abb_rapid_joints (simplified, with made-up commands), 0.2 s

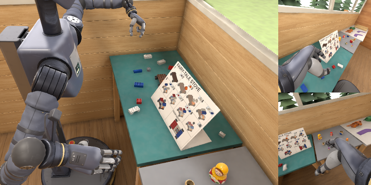R joints -29 38 88 130 -78 98 -142, 255 -441 1143, 30 64 -71, 90 -43 0, 96, tips 15 -12 123, 21 106 124, 4 106 125, -13 107 122, -28 104 102. L joints 68 95 -63 105 141 -62 -4, 414 343 1144, -23 -67 -71, -94 34 -1, 24, tips 15 -19 124, 15 -74 125, 6 -44 74, -10 -41 66, -21 -39 60. Torso joints 731. Base. Camera 316 -821 1723, 9 74 -67, 100 -7 5
T_ROB_R: MoveAbsJ [-29.1,37.7,88.0,129.5,-78.3,98.2,-142.5], v10, fine, tool0;
T_ROB_R: g_MoveTo 96.0;
T_ROB_R: Set_thumb [14.9,-12.1,123.1];
T_ROB_R: Set_index [21.1,105.6,124.2];
T_ROB_R: Set_middle [3.9,106.3,125.3];
T_ROB_R: Set_ring [-12.5,106.7,121.6];
T_ROB_R: Set_little [-28.1,104.4,102.2];
T_ROB_L: MoveAbsJ [67.7,95.1,-62.7,105.2,140.6,-62.4,-3.9], v10, fine, tool0;
T_ROB_L: g_MoveTo 24.3;
T_ROB_L: Set_thumb [14.6,-19.3,124.1];
T_ROB_L: Set_index [15.0,-73.6,125.2];
T_ROB_L: Set_middle [6.3,-43.6,74.2];
T_ROB_L: Set_ring [-10.1,-40.6,65.8];
T_ROB_L: Set_little [-21.2,-39.1,59.6];
Set_torso [731.3];
Set_base [0.0,0.0,0.0];

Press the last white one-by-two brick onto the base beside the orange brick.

T_ROB_R: MoveAbsJ [-29.1,38.2,87.0,129.4,-78.9,97.6,-142.2], v200, fine, tool0;
T_ROB_R: Set_thumb [14.9,-12.0,123.1];
T_ROB_L: MoveAbsJ [67.6,94.0,-62.6,104.3,140.0,-62.7,-3.6], v200, fine, tool0;
T_ROB_L: g_MoveTo 24.4;
T_ROB_L: Set_thumb [14.6,-18.9,124.1];
T_ROB_L: Set_index [14.9,-73.4,125.2];
T_ROB_L: Set_middle [6.2,-43.9,73.8];
T_ROB_L: Set_ring [-10.1,-40.6,64.9];
T_ROB_L: Set_little [-20.9,-39.0,59.7];
Set_base [33.5,0.0,0.0];
